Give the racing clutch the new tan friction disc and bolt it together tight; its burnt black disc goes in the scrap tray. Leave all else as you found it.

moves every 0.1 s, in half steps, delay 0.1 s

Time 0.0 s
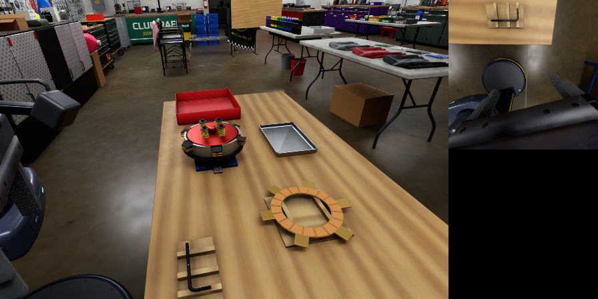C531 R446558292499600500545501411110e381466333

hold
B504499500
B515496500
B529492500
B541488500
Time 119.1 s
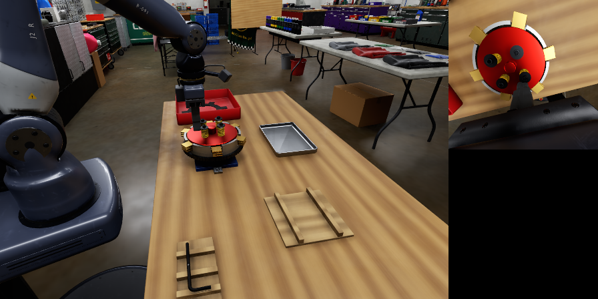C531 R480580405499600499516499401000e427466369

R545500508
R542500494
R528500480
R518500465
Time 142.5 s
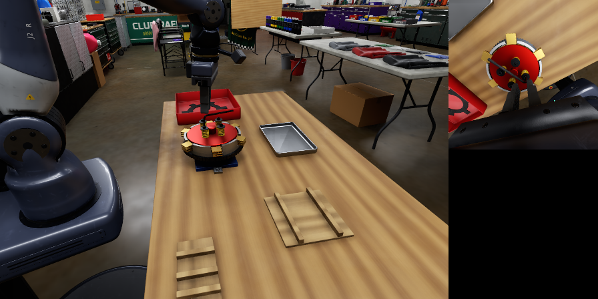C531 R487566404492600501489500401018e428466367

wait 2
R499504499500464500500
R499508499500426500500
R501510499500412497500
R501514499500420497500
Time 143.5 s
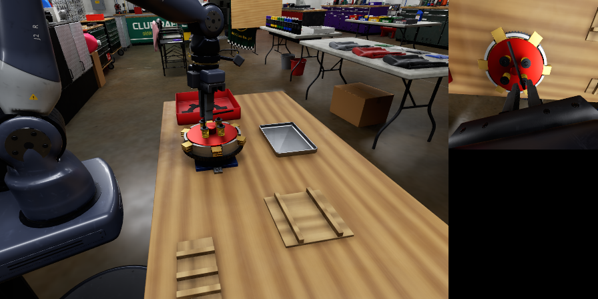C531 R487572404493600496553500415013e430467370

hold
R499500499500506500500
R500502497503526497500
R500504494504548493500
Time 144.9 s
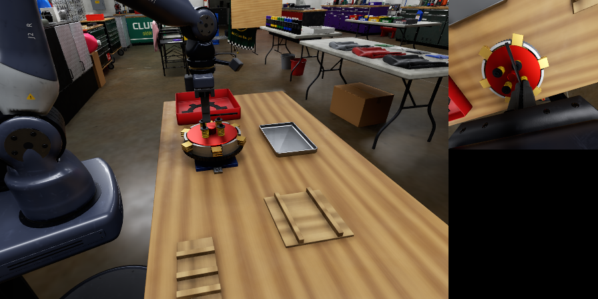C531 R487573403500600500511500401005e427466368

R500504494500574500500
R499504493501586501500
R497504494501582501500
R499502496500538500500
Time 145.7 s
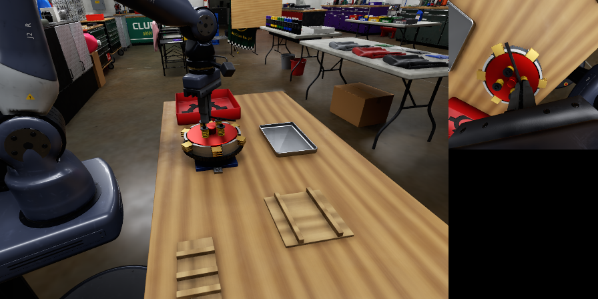C531 R487572402500600500458500409005e427466367

R501494504500426500500
R501498504500412500500
R499500504500410500500
R497500506500410500500
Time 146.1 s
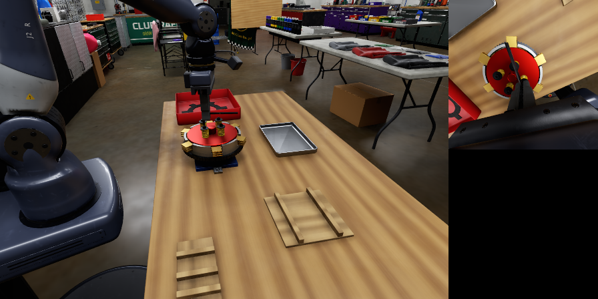C531 R487571403500600500503500400005e427466367

R497500506500416500500
R499504501501446499500
R499508499501480499500
R499510499
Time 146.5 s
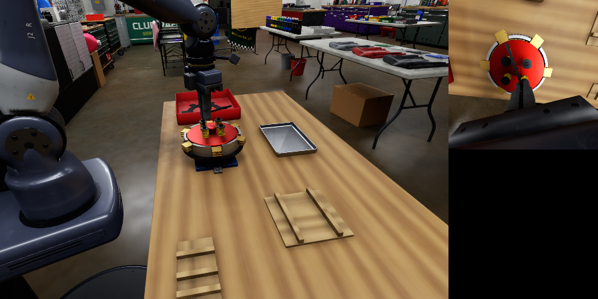C531 R487572404500600500556500417005e427466368

R499510499
hold
hold
hold
R500504497500544500500
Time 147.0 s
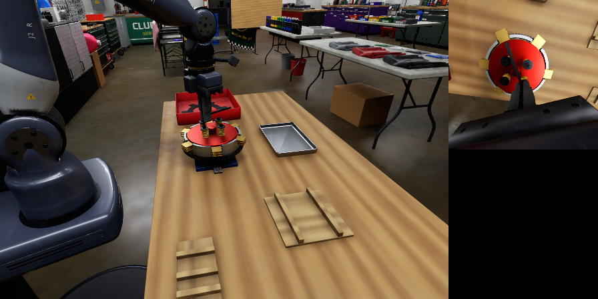C531 R487573404500600500558500419005e427466368

R501504493500588500500
R501504493501604501500
R500504492501602501500
R499504493501606501500
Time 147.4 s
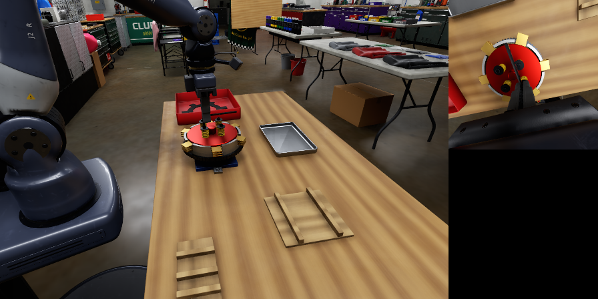C531 R487573403500600500512500401005e427466368

R497504492501606501500
R496504493501606501500
R494504494501604501500
R494504494501608501500
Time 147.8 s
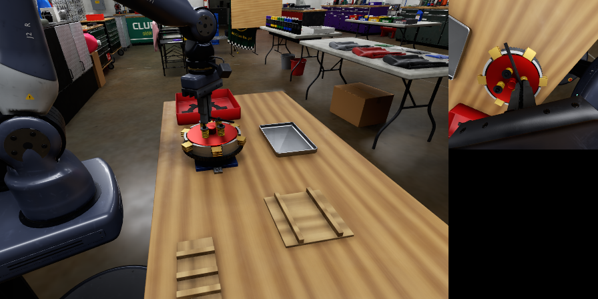C531 R487573401500600500439500420005e427466367

R493504496501608501500
R493504496500604500500
R493504499500600500500
R496504499500566500500
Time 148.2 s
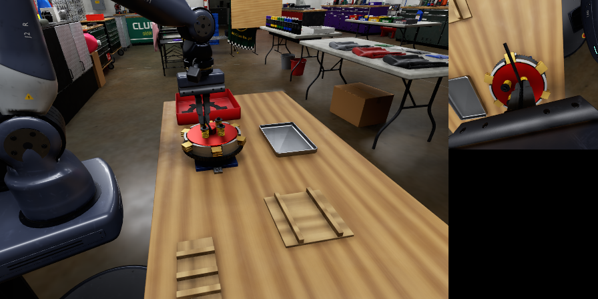C531 R486573401500600500401500485005e426466367

hold
R499504499501510499500
hold
hold
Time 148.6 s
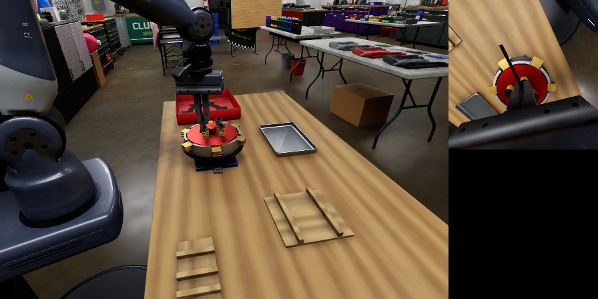C531 R485573401500600500401500512006e426466366

R499502499500482500500
R501500499500464500500
R501498499
R500494497500500500500
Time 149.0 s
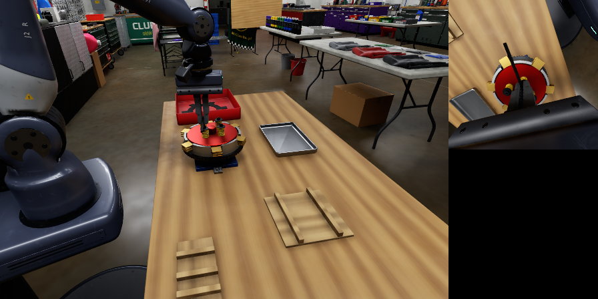C531 R485573401500600500400500498005e426466366

R500492497500496500500
R501492499500488500500
R500494500
R500494500500494500500
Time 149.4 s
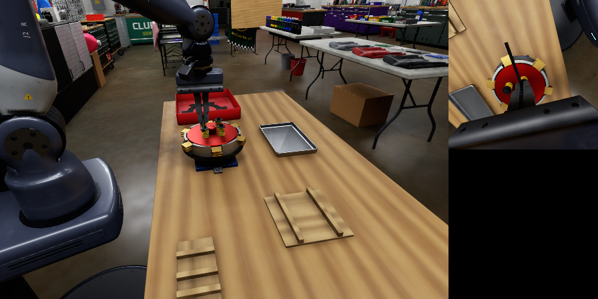C531 R486572401500600500400500493005e425465366

R503490503500458500500
R510486507500418500500
R513490513500400500500
R513496518500394500500
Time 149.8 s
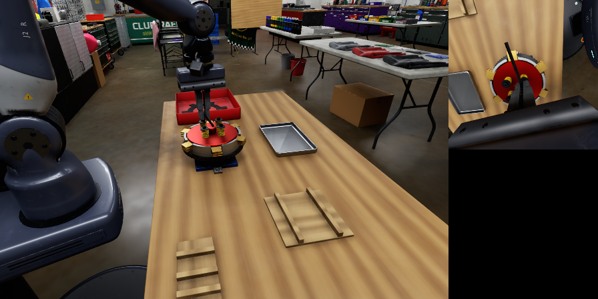C531 R487570402500600500408500461005e425465366

R513500521501392499500
R511502520501396499500
R511500523499394499500
R509500523499394499500
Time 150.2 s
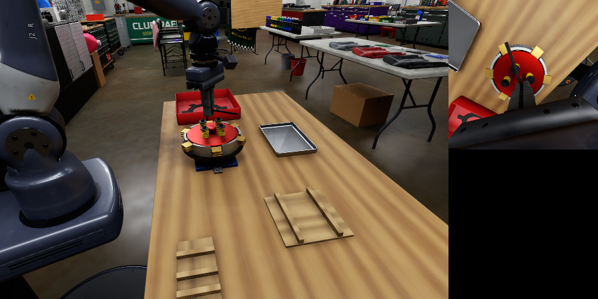C531 R489569406500600500463500407005e428466368

R509500523500394500500
R507500521500396500500
R504500521500394500500
R503500520500392500500
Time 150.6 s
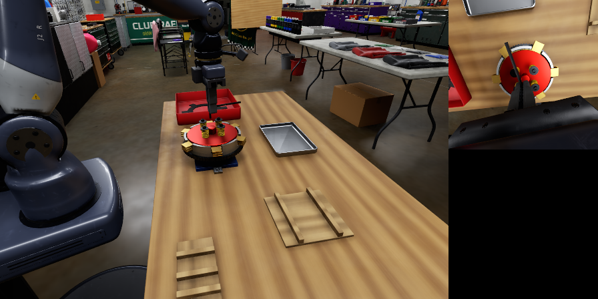C531 R491570411500600500542500409005e431468371

R503500520501394499500
R502500518501396499500
R502500516499394499500
R503500514499396499500
